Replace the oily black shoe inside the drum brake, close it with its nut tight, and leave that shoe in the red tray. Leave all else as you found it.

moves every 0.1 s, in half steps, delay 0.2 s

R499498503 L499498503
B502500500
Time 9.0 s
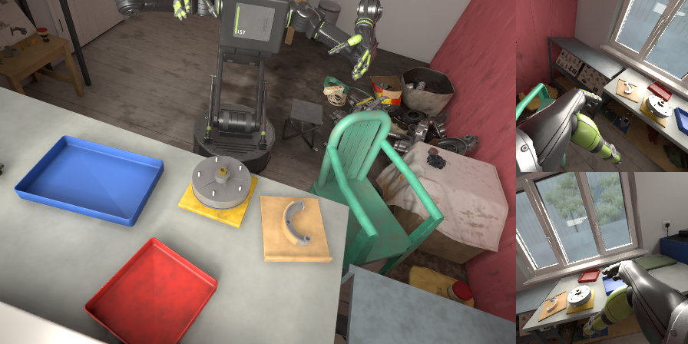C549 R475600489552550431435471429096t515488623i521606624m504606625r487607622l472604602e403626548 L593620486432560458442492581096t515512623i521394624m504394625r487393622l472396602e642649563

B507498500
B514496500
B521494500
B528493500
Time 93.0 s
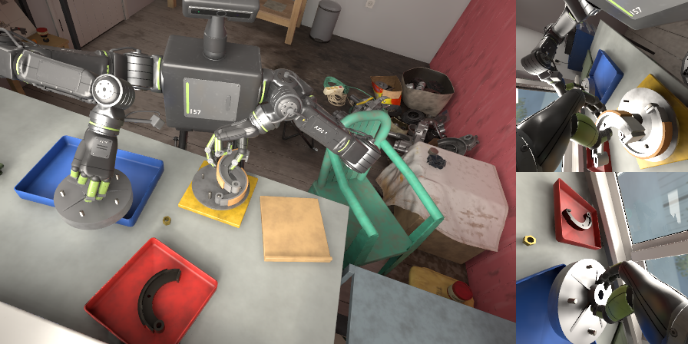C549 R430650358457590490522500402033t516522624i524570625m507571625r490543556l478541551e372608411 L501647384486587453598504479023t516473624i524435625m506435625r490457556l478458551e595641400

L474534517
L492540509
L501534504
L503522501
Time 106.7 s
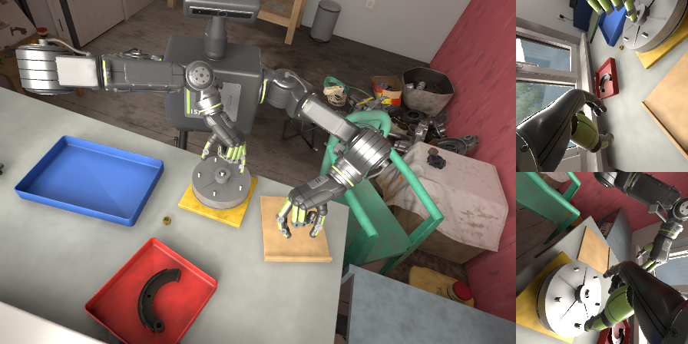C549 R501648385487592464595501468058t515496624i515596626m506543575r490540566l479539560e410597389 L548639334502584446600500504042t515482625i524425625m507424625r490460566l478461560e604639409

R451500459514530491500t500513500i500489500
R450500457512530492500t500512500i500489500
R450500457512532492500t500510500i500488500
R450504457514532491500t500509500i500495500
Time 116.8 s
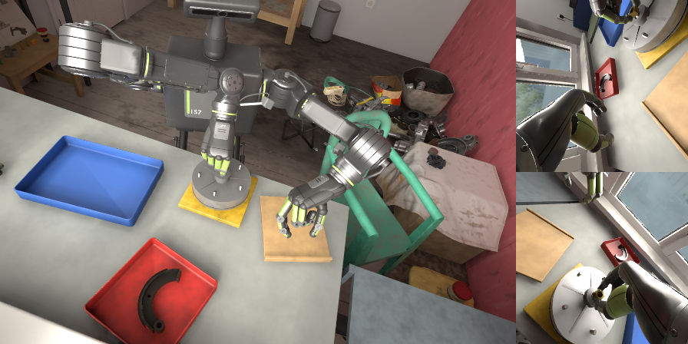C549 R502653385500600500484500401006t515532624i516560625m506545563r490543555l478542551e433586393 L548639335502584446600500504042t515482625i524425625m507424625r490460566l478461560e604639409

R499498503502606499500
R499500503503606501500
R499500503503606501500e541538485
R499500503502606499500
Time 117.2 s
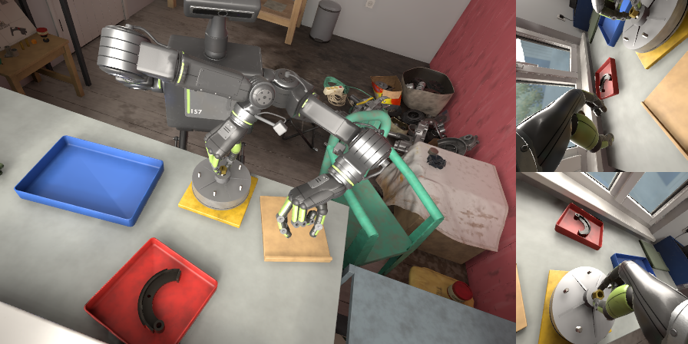C549 R502653385501600500419500441006t515531624i516560625m506545563r490543555l478542551e449586394 L548639335502584446600500504042t515482625i524425625m507424625r490460566l478461560e604639409

R499500503502606499500
R501498502502606499500e505528482
R501500502502606499500e485544467
R501500502504606499500e464564453
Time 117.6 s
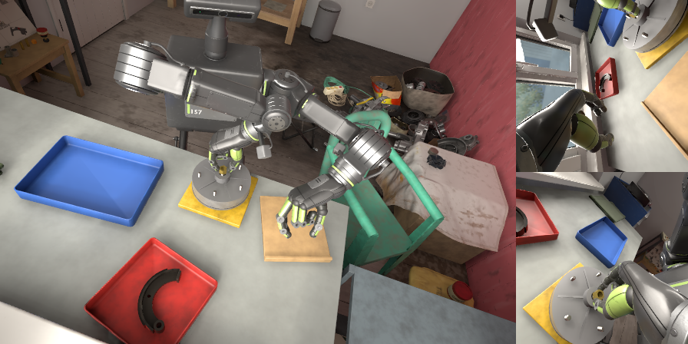C549 R502653385500600499401500515006t515531624i516560625m506545563r490543555l478542551e455592392 L548639334502584446600500504042t515482625i524425625m507424625r490460566l478461560e604639409

R498500501504606499500e450560455
R498500501503606497500e437538468
R499498503501608497500
R498498501501608497500e419504488
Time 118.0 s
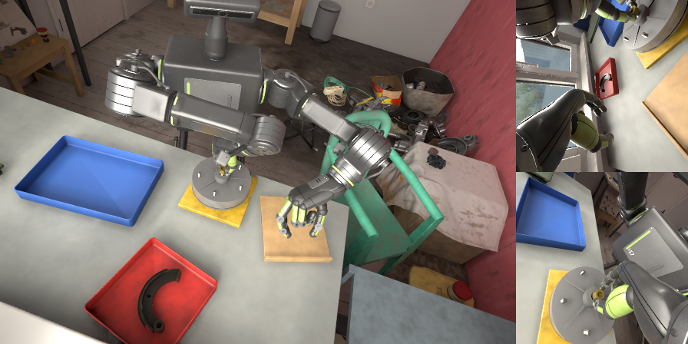C549 R502653385499600499439500579006t516532624i516560625m506545563r490543555l478542551e449602384 L548639334502584446600500504042t515482625i524425625m507424625r490460566l478461560e604639409

R498498501502606499500
R498498501503606497500
R498498501501606497500
R498496501501604497500
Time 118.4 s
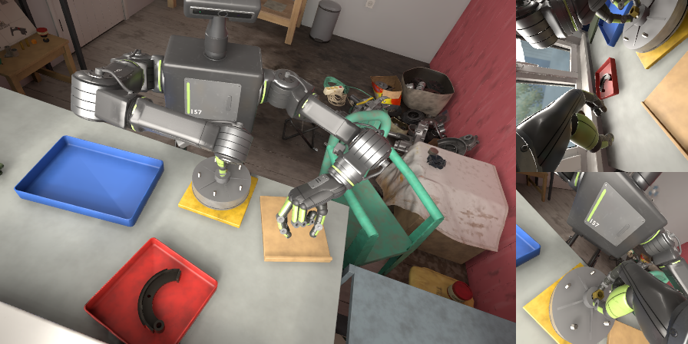C549 R502653386499600499513501599006t516532624i516560625m506545563r490543555l478542551e433603382 L548639335502584446600500504042t515482625i524425625m507424625r490460566l478461560e604639409

R498496501501590497500
R498496501501568496500
R498496501501538496500
hold
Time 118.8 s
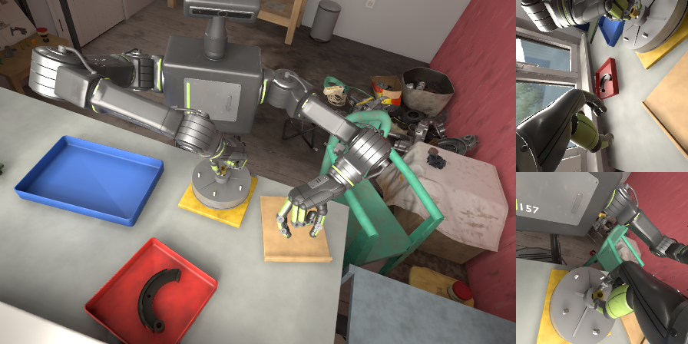C549 R502653386498600500576501565006t516532624i516561625m506545563r490543555l478542551e416596388 L548639335502584446600500504042t515482625i524425625m507424625r490460566l478461560e604639409

R498496501499504498500
hold
hold
Rt502511497i501489496
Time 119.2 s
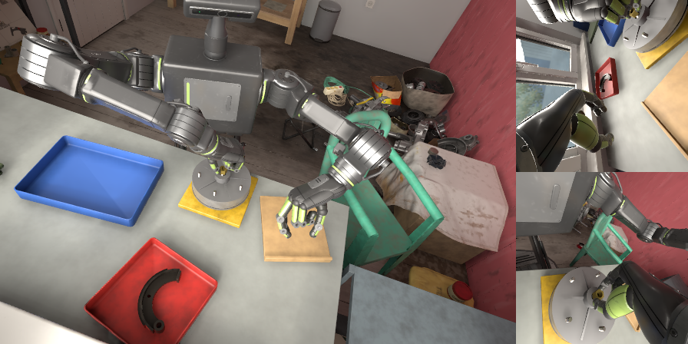C549 R502653385500600500586500551006t516532624i516561625m506545563r490543555l478542551e412594390 L548639334502584446600500504042t515482625i524425625m507424625r490460566l478461560e604639409

R499496503500496500500t501504499i500496499
R499496503500476500500t500499500i500501500
R499498503500452500500t500497500i500503500
R499498503500426500500t500496500i500504500
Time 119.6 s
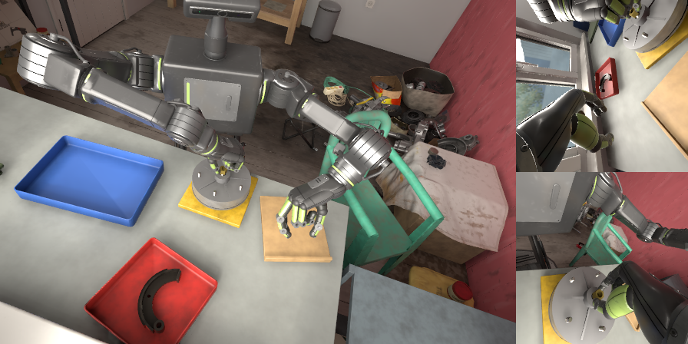C549 R502653385500600500585500552006t516531624i515561625m506545563r490543555l478542551e412594390 L548639335502584446600500504042t515482625i524425625m507424625r490460566l478461560e604639409

R499500503500404500500t499493500i500507500m500500502r500499504l500498503
R499500503500394500500t499495500m500499507l500499503
R499500504498392501500t499498500m500500505r500498507l500499503
R497500505498392501500m500500506r500499504l501498504
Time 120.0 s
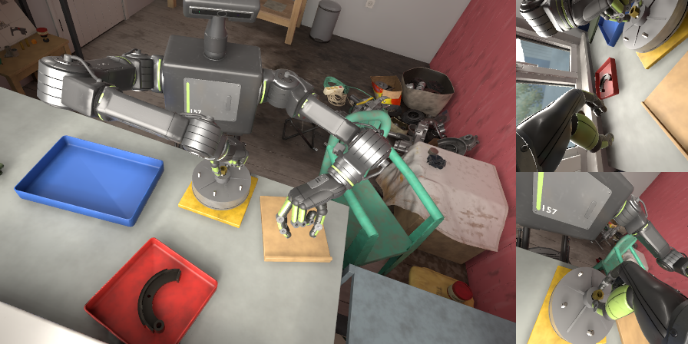C549 R502653385500600500549500587013t516527624i516566625m506545563r490542556l478542551e422601383 L548639334502584446600500504042t515482625i524425625m507424625r490460566l478461560e604639409

R497500503500390500500m500500505r500500502
R497498503500390500500m500499504r500500502l501499503e579504510
R497498503498392501500i499499500m500500503r500500502e576458532
R499498503496392499500l500500502e563424553
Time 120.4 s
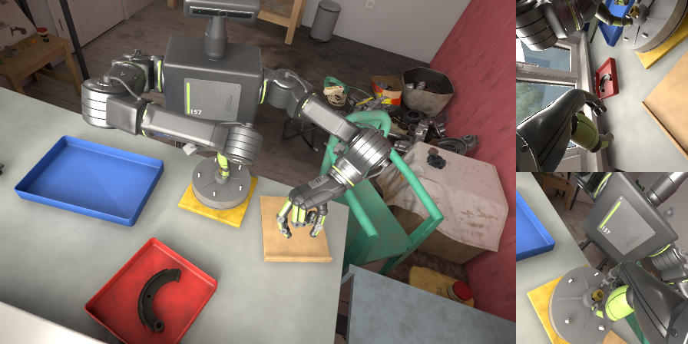C549 R502653385501600500471500596017t515525624i516570626m506544571r490541562l478539556e442607381 L548639335502584446600500504042t515482625i524425625m507424625r490460566l478461560e604639409

R496498501496392499500r500500502e549428554
R496498501498390501500l500500502e529452537
R496498501500390500500
R496498501500390500500
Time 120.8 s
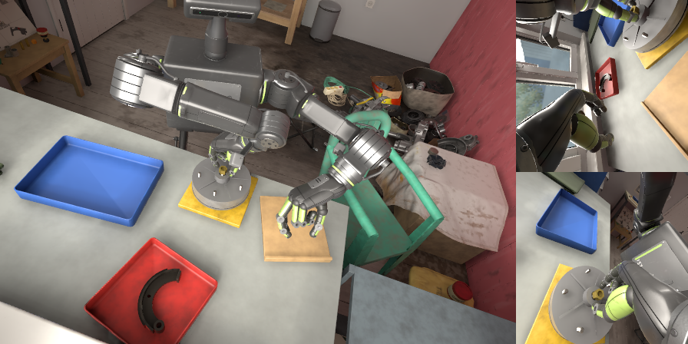C549 R502653386501600500411501546017t515525624i515569626m506544574r490541565l478539558e454595389 L548639335502584446600500504042t515482625i524425625m507424625r490460566l478461560e604639409

R498498501500392500500e478488503
R498496501499392498500
R499496503497394499500
R499498503497392499500e441482500
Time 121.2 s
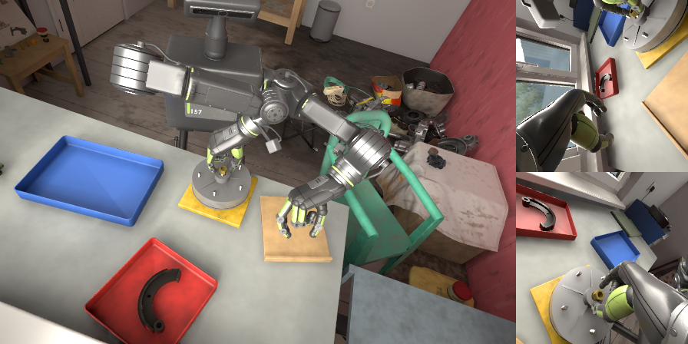C549 R502653385500600501406500467017t515525624i515569626m506544574r490541566l478539560e452591391 L548639334502584446600500504042t515482625i524425625m507424625r490460566l478461560e604639409

R498498501500392500500e430478504
R498496501500392500500
R499498503499392498500
R496500501499392498500
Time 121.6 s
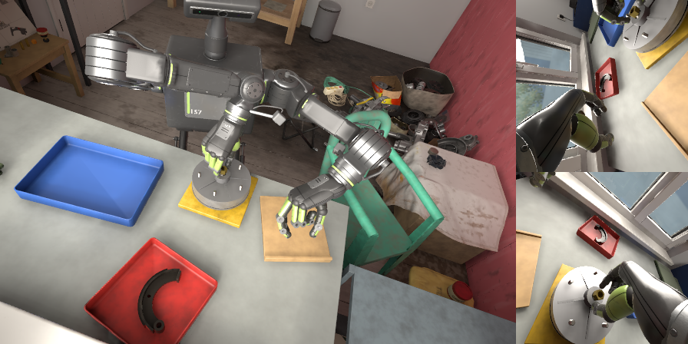C549 R502653385500600500457500410017t515525624i515569626m506544574r490541566l478539560e440588391 L548639335502584446600500504042t515482625i524425625m507424625r490460566l478461560e604639409

R498498501499394498500
R498498501499394498500
R498498501499394498500
R498498501499406498500
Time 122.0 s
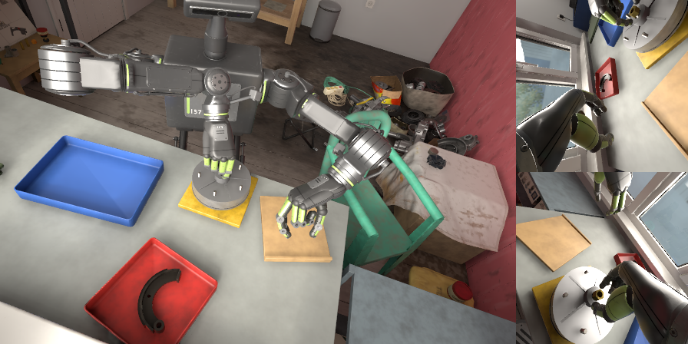C549 R502653385500600500536500407017t515525624i515569626m506544574r490541566l478539560e419596387 L548639334502584446600500504042t515482625i524425625m507424625r490460566l478461560e604639409

R498498501499424498500
R500498500501454497500
hold
hold
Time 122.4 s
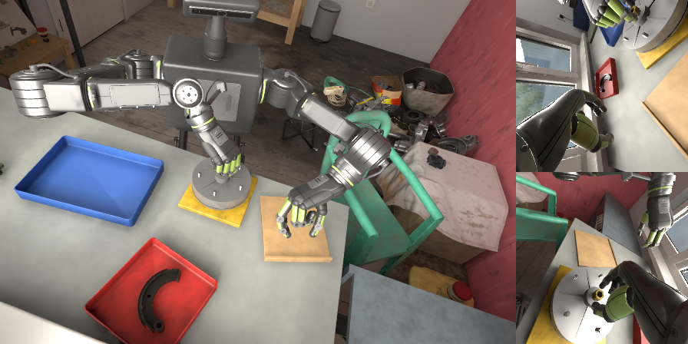C549 R502653385500600499587500451017t515525624i515569626m506544574r490541566l478539560e405610384 L548639334502584446600500504042t515482625i524425625m507424625r490460566l478461560e604639409

R497500503500500500500
hold
R498498501500502500500t500504500i500494500
R498498501500510500500
R499498503500516500500t500504500i500494500
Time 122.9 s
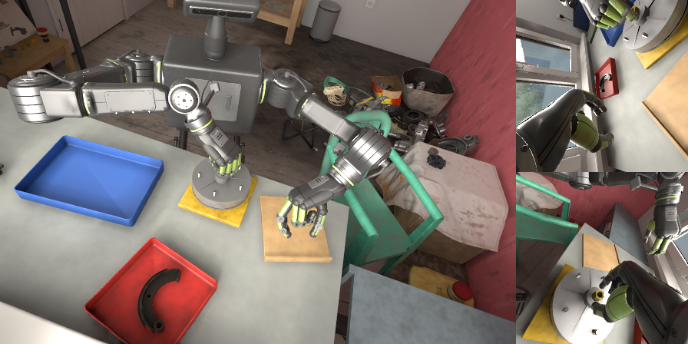C549 R502653385500600500591500458017t515525624i515569626m506544574r490541566l478539560e404612384 L548639335502584446600500504042t515482625i524425625m507424625r490460566l478461560e604639409

R497498503500512500500t500503500i501494500
R499498503500506500500t500503500i501494500
R498498501500504500500t500503501
R497498503500506500500t500501500i500499499
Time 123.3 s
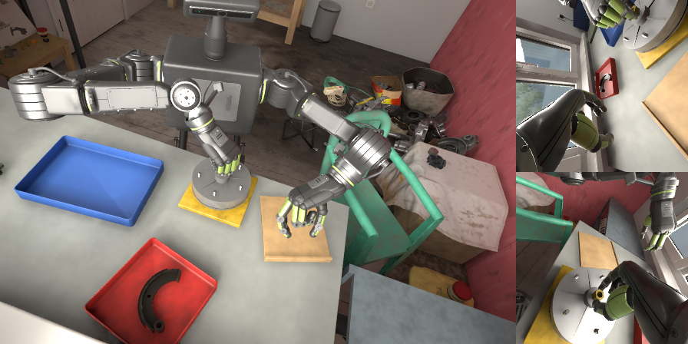C549 R502653385500600500587500450009t515529624i515563626m506544574r490541566l478539560e405611384 L548639335502584446600500504042t515482625i524425625m507424625r490460566l478461560e604639409

R497498503500524500500t500504499i501492498l501500499
R497500503501546502500t501510497i502487496m500500497r500500497l501500497
R497500503501574502500t502513496i503483494
R497500503501596502500m500500497r500500497
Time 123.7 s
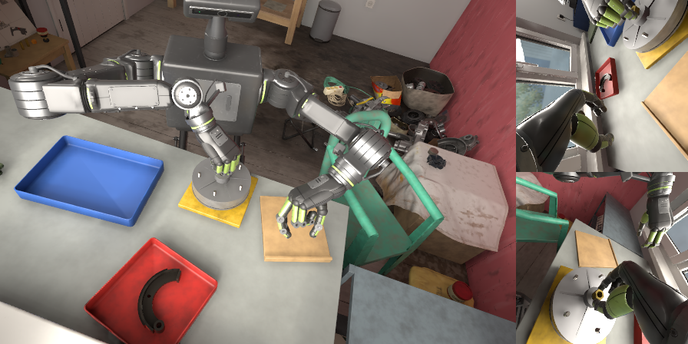C549 R502653385500600500582500443007t515530625i516562626m506544574r490541566l478539560e406609385 L548639334502584446600500504042t515482625i524425625m507424625r490460566l478461560e604639409

R497500503501606502500m500500497r500500497l501501497
R497498505501608502500m500500497e605438519
R497498505501608502500m500500497r500500497
R497500505501610502500m500500497r500501497l500500498e603448534
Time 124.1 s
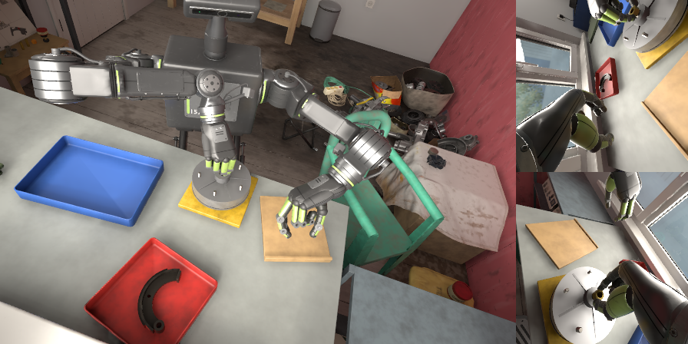C549 R502653385500600501531501405006t515531624i517560626m507544570r490541562l479539556e420597386 L548639334502584446600500504042t515482625i524425625m507424625r490460566l478461560e604639409

R497498505501610502500
R499498504501610502500m500500497r500501497l500500498
R499500504501610502500
R499500504501610502500t503513496m500500497l500501499
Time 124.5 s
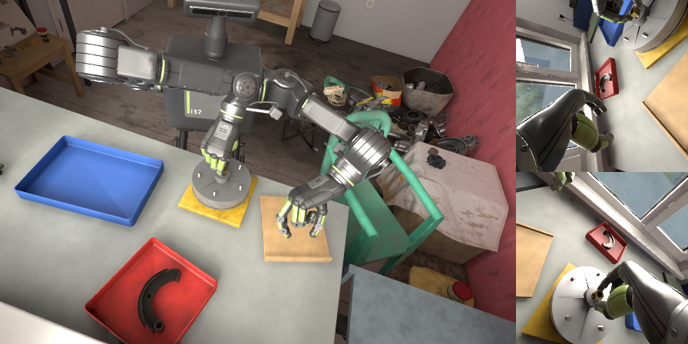C549 R502653385501600500454500411006t515531624i517560626m507544567r490541559l479540553e440587392 L548639335502584446600500504042t515482625i524425625m507424625r490460566l478461560e604639409

R499500504503608501500i501485495m500501498r500501499l500501499
R501500502502608499500e532532488
R501500502500608500500
R499500503500608500500e505530482
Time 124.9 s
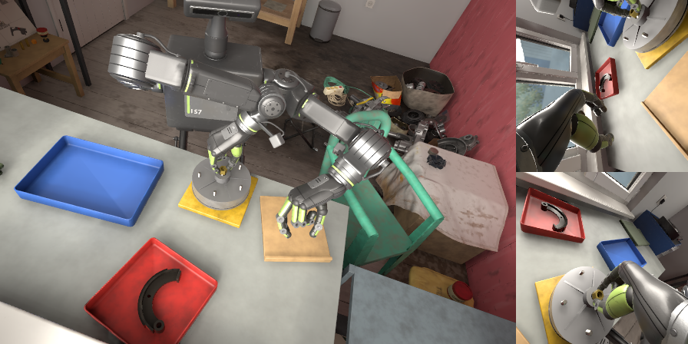C549 R502653385500600500404500472006t515531624i516560626m507544564r490542557l479541552e453589393 L548639335502584446600500504042t515482625i524425625m507424625r490460566l478461560e604639409

R501500502500608500500e486540471
R501500502502608499500e467560456
R498500501502608499500e450556457
R498500501502610499500e438542465
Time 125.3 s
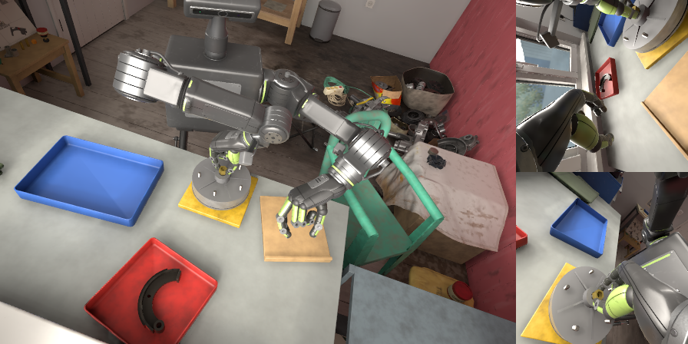C549 R502653386500600499413500549006t516531624i515560626m507545563r490542556l478541551e454596389 L548639335502584446600500504042t515482625i524425625m507424625r490460566l478461560e604639409

R498500501500608500500
R498498501500608500500
R498498501500608500500
R497498499499608498500
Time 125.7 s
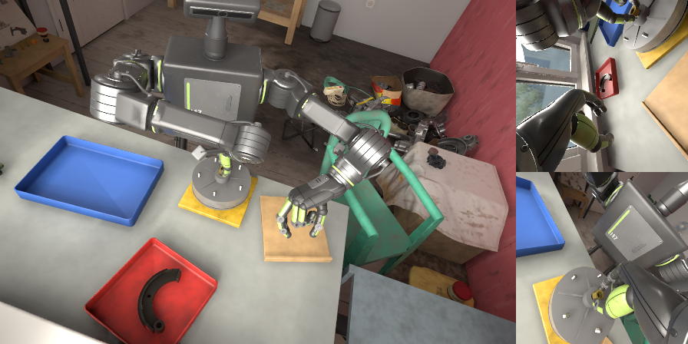C549 R502653386499600500475500597006t516531624i515560626m507545563r490542556l478541551e441604382 L548639334502584446600500504042t515482625i524425625m507424625r490460566l478461560e604639409

R497498499499608498500
R497498499499606498500
R496498499499588498500
R496496501499562498500
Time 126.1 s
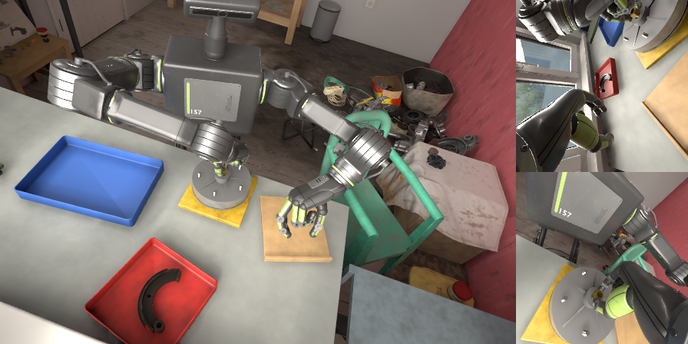C549 R502653386499600501551500586006t516531624i515560626m507545563r490542556l478541551e423600384 L548639335502584446600500504042t515482625i524425625m507424625r490460566l478461560e604639409

R498496501497534499500
hold
hold
R496498501t501513496l500501500
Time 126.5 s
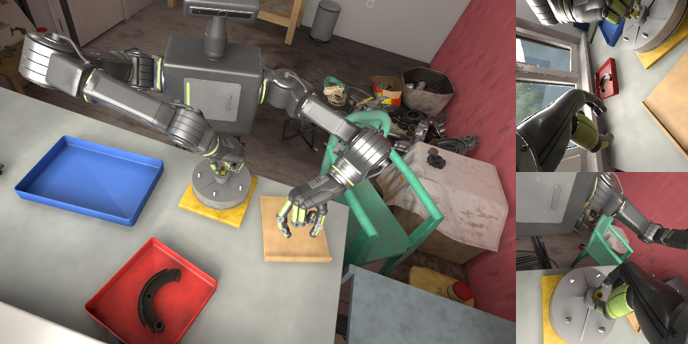C549 R502653386500600501586500552006t516531624i516560626m507545563r490542556l478541551e413593390 L548639335502584446600500504042t515482625i524425625m507424625r490460566l478461560e604639409

Rt500510497i502489496
Rt500503499i501496499l500500499
R496498501500496500500t500499500i500501500l500499500
R496498501500476500500t500497500i499503500
R499498503500454500500t500495500i499504499
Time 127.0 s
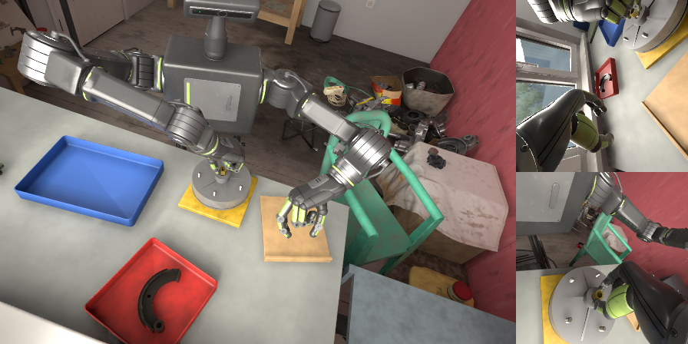C549 R502653385500600500586500551007t516531624i516561626m507545563r490543556l478542551e412593391 L548639335502584446600500504042t515482625i524425625m507424625r490460566l478461560e604639409

R499500503500426500500t500492500i500508499m500498503r500499502l501498502
R499500504498404501500t500496500m500499503r500498506l501499505
R499500504498394501500i500504500m500499507r500500505
R499498504500392500500m500500506r500499503l500500503
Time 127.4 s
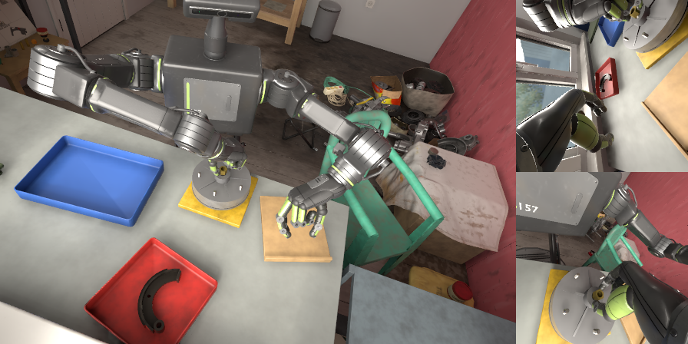C549 R502653385500600500565500576014t516526624i515566625m507545564r490542557l478540551e418598386 L548639334502584446600500504042t515482625i524425625m507424625r490460566l478461560e604639409

R499498503500392500500t499500500m500500506r500500502l500500502
R497500503498390501500m500500502e591512502
R497500503498392501500m499500502r500500502l500500502
R497498503498392501500m499500502r500500502e573474525
